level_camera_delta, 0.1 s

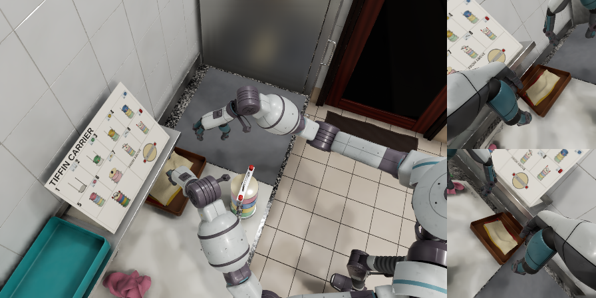R -44 1221 787, -8 100 3, -100 -8 0, 70, tips 22 13 153, 30 103 155, 6 103 155. L -140 1224 558, -9 100 4, 67 9 -73, 70, tips 21 -13 153, 30 -103 154, 6 -103 155. Base. Camera 1519, 0 86 51, 100 0 0

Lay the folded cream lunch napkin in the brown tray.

R519454516500502500501t500500500i500500500 L501455475500498500501t500500500i500500500m500500500 B500500500
